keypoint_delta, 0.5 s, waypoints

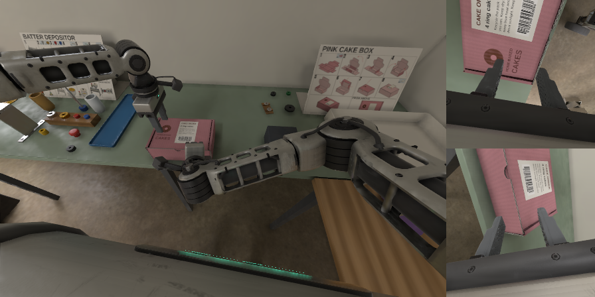R -95 414 285, -21 60 77, 3 -78 62, 50. L -210 371 380, 0 100 0, -5 0 -100, 50. Base. Head 9 54. Camera 536, 0 81 59, 100 0 0

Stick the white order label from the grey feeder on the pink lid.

R512489496502501501502501501 L483489502499499500499500500 B500500500
